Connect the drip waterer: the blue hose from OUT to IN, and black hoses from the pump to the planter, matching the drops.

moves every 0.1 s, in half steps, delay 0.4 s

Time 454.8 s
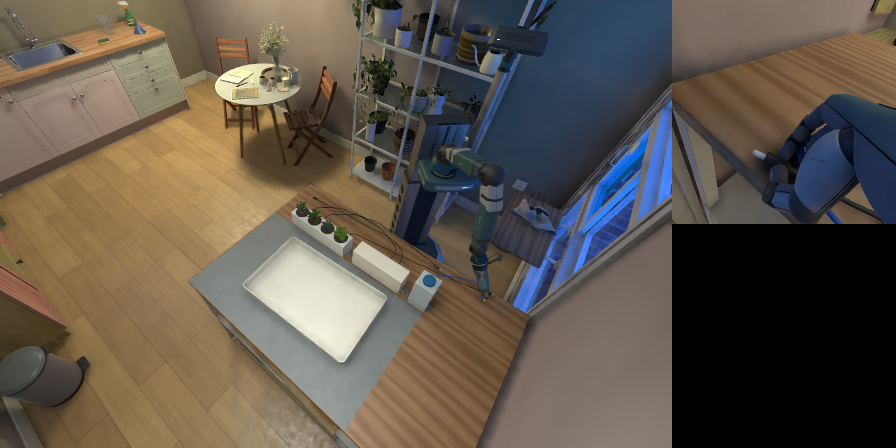C551 R690832414545587483465499406003t517532607i518556609m507545563e666707484

hold
R498502494
R497502489502500501500
R492502481503500503500
R489502478501500504500
R490502482501500504500
R496502487
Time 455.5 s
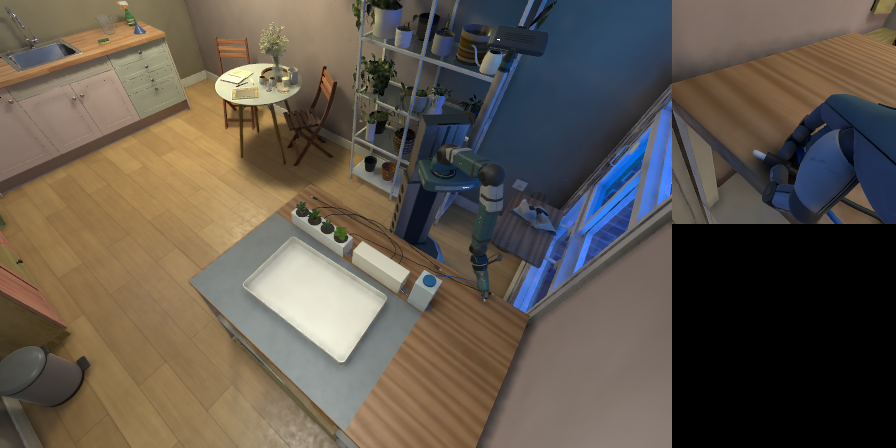C551 R690832414545588483465499406003t517532607i518556609m507545562e666707484

R498502492501500502500
hold
hold
hold
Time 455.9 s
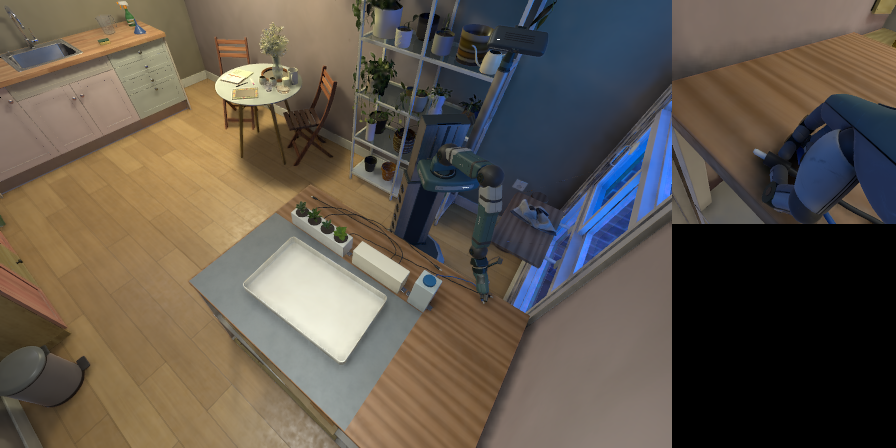C551 R687832410543589484466500406003t517532607i519555608m507545562e664708484

hold
hold
Rt500501499i501497498
Rt499500500i500499500
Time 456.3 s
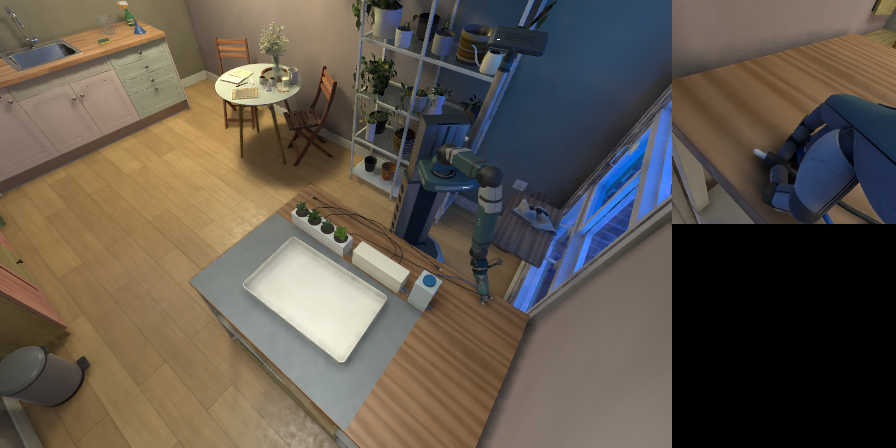C551 R687832409543589484466500406003t517532607i519555608m507545562e664708483

Rt500498500i500502500
Rt500496500i499505500
Rt500494500i499511500m500500502
Ri499511499m500499508
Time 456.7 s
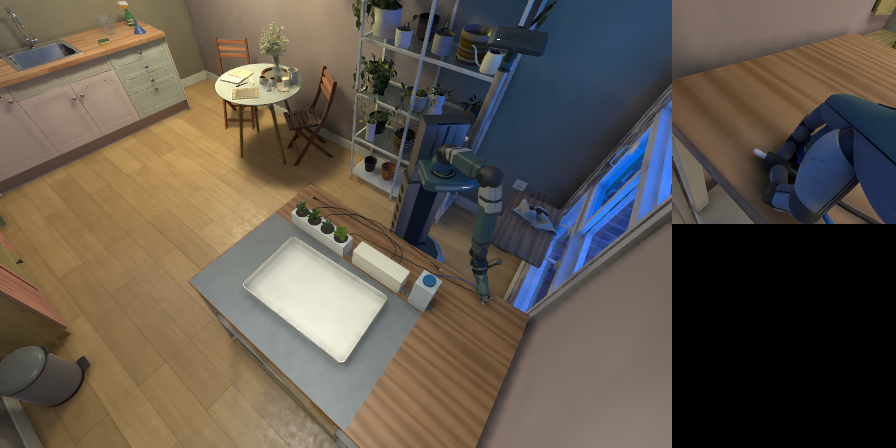C551 R687832409543589484466500406003t517531607i519555608m507545562e664708483

Rt501501499i499510499
Ri500503499m499498509
Ri500499500m499501510
Rt500502500i500497500
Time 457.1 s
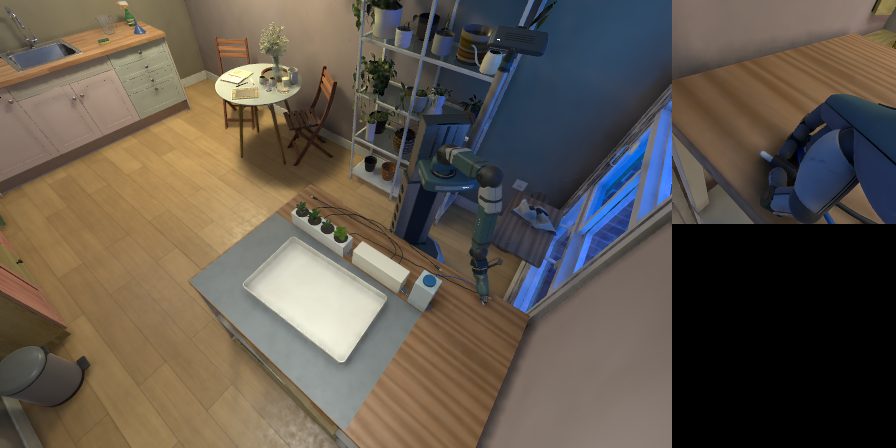C551 R687832409543589484466500406009t517528607i518559608m507545563e664708484

R502498499m500502506
R502490499i500498500
R501482502m500501503
R496474507m499500500
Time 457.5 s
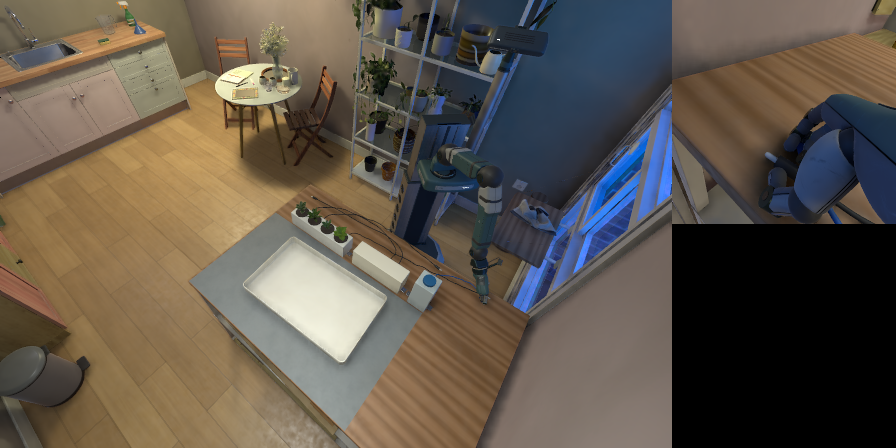C551 R687832409543589484466500406012t518528606i518567607m506543573e664708483

R487474519m500500498
R474478533501502502500
R464486548501502504500m500499498
R456492561503504503500m500499498
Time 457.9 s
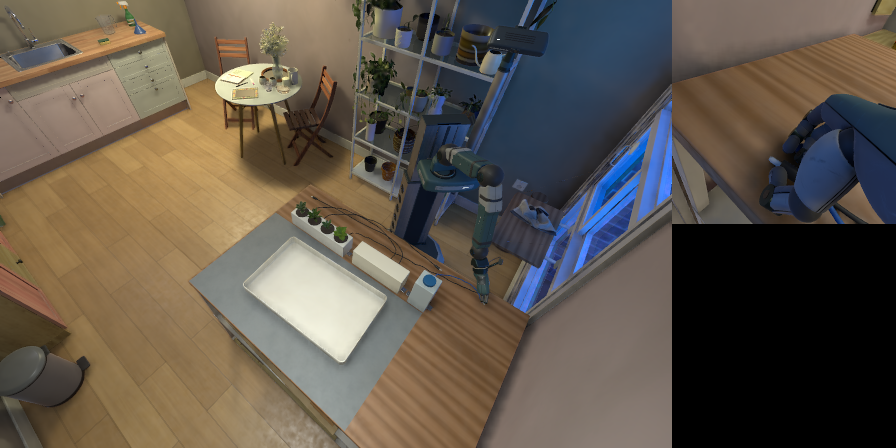C551 R687830409543589484466500406010t518529606i518565607m506544579e664706484

R451496567503504503500m500500498
R449498566501504504500m500500498
R457498557501504504500m500500498
R467498543
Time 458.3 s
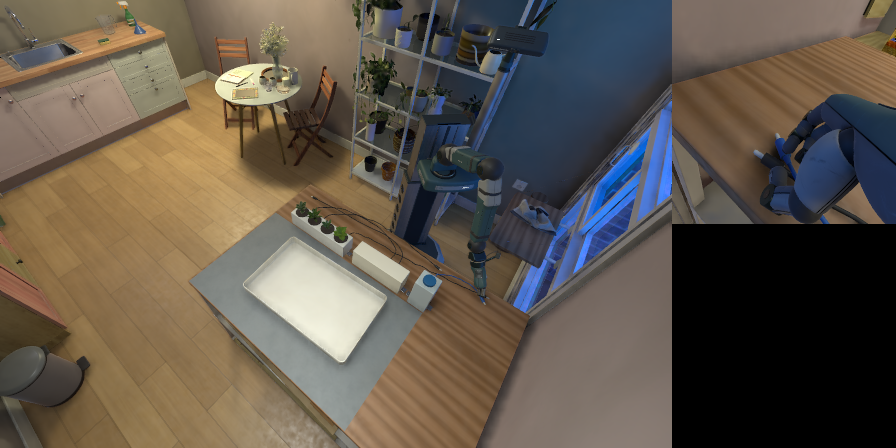C551 R682826415541590484465499406010t517530606i518564607m506544577e661700487

R479500527502502501500
R491500511
hold
hold
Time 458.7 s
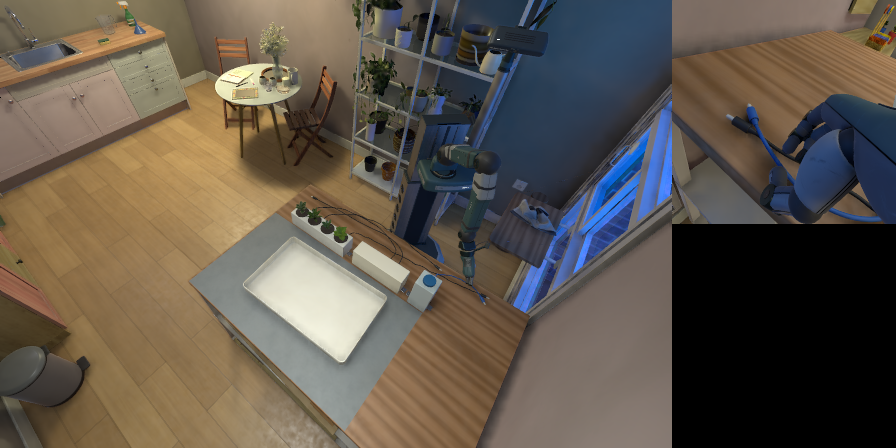C551 R672825429538591484462499408009t517530606i518564607m506544575e657694490

R499508490
R499518482
R498526480500500500500
R499528482
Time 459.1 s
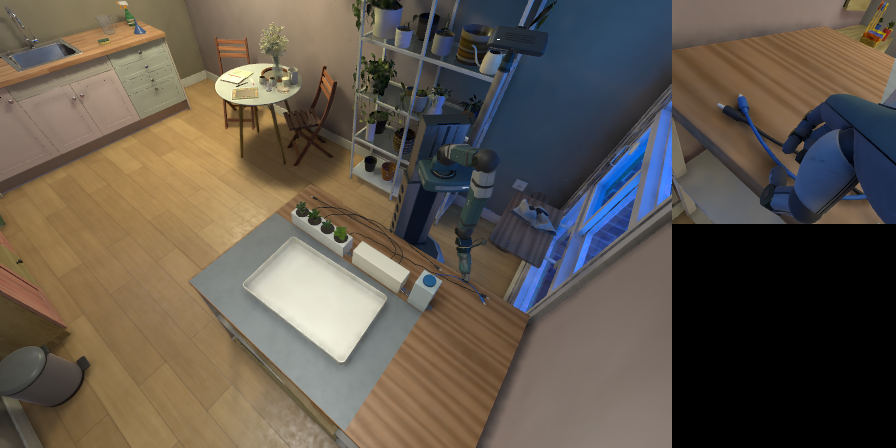C551 R669825433538591484461500408009t517530606i518564607m506544574e656693490

R498524488
R498522494
R499518498
R500512500
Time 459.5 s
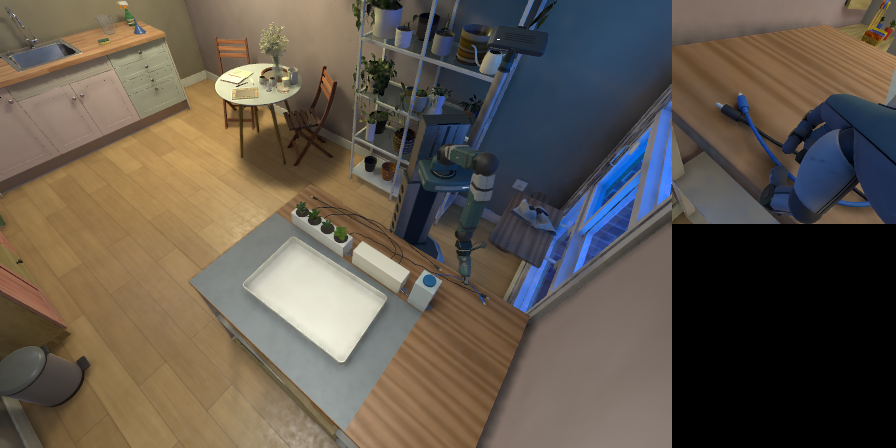C551 R669828430537591484461500408009t517530606i518564607m506544574e656696488

hold
hold
Rt500505500i500496501
hold
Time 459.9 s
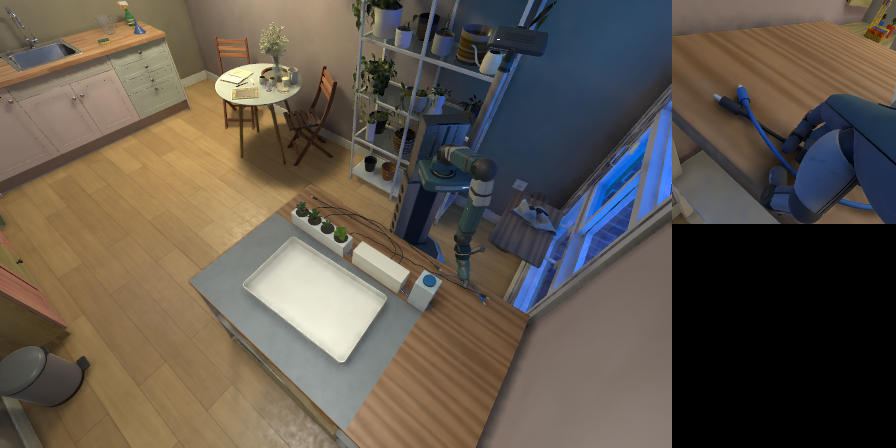C551 R669833428537591484461500408009t517530606i518564607m506544574e656701486

Ri500495500
R501504502i501494499
Rt500501500i501494499
Rt500501500
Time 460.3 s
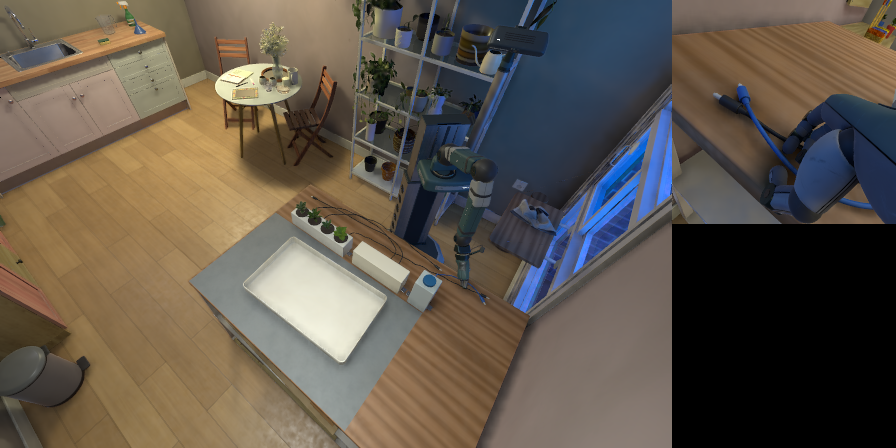C551 R669833428537591484461500408007t517531606i518563608m506544574e656701485

Rt500496500i500495500
Rt500496500i500495500
Ri500495500
Rt500502499i500499498
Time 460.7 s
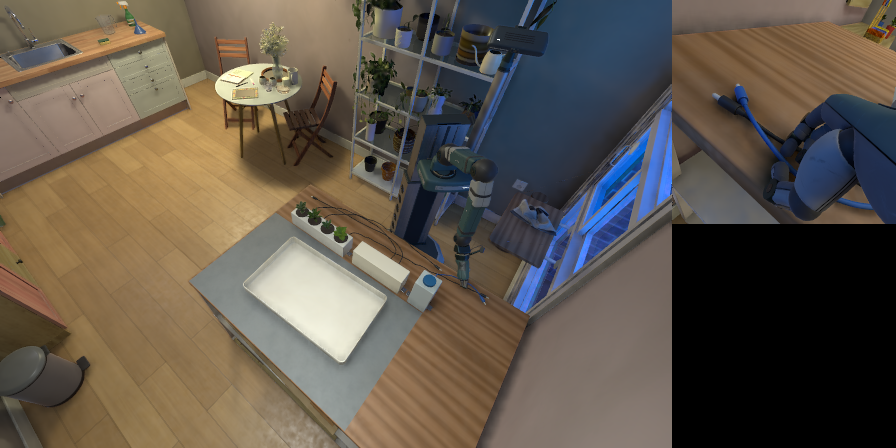C551 R669833428537591484461499408001t517535606i518559608m506544574e656701485

Rt500504500i500499499
Rt500505500
Rt500504501i500501501
Rt500504500
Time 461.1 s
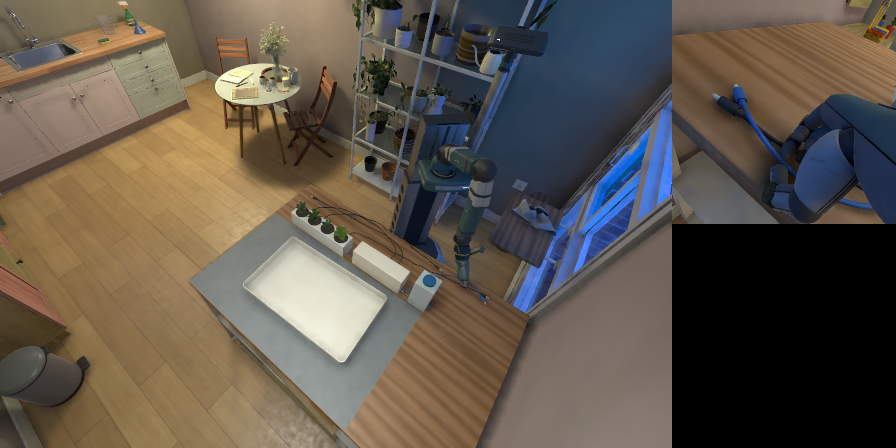C551 R669833428537591483461499408003t517531606i519555609m506544574e656701485

hold
Rt500503500
Rt500504500
hold
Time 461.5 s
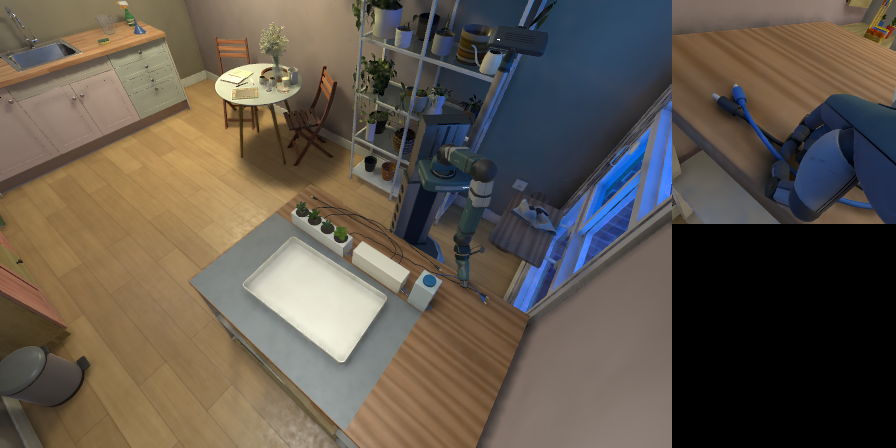C551 R669833428537591484461500408000t517536607i519556608m506544574e656701485

Rt500504500
Rt500504500
Rt500505500
Rt500500499i500499499
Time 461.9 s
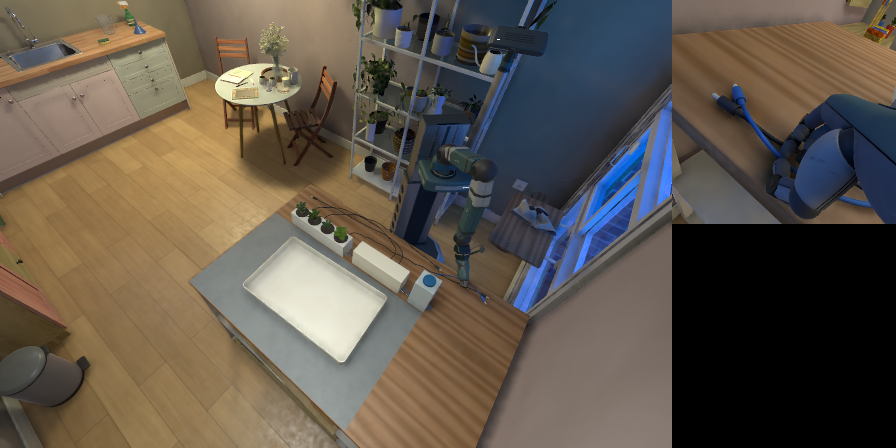C551 R669833428537591484461500408000t517539607i519557608m506544574e656701485

Rt501503497i501496498m500500499
Rt501506496i501493497m500500497
Rt501508495i501492496
Rt501508496m500500497
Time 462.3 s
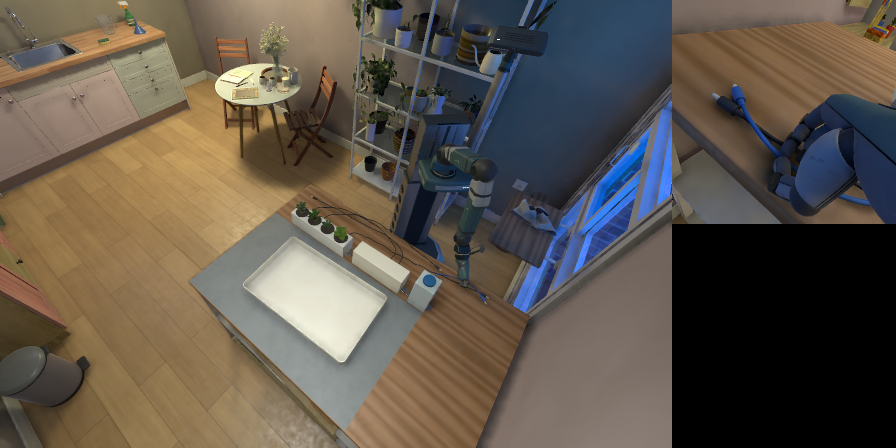C551 R669833428537591484461500408000t517541607i519557608m506544574e656701485

Rm500500497
Rm500500497
Rm500500497
R501502502t501508495m500500497
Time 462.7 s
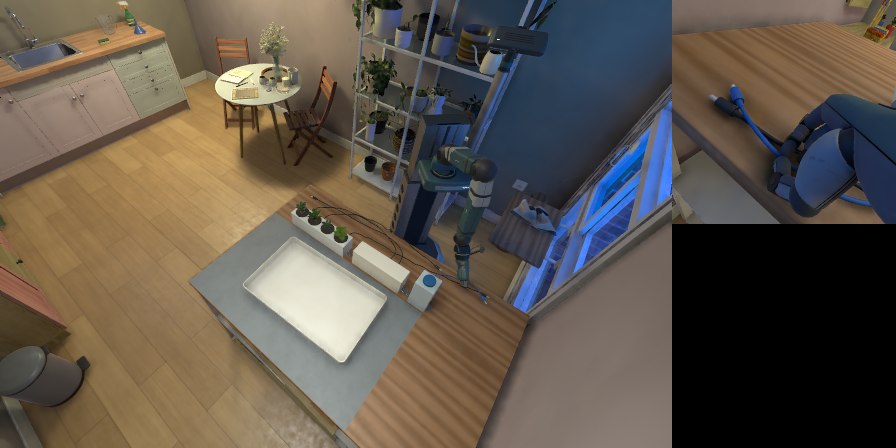C551 R669833428537591484461500408000t518541606i519556607m506544572e655701485

R501498502503506495500t501509495i501492496m500500497
R500494500505512490500m500500497
R498488499508518485500m500500497
R497480497511522482500t501506496i501494497
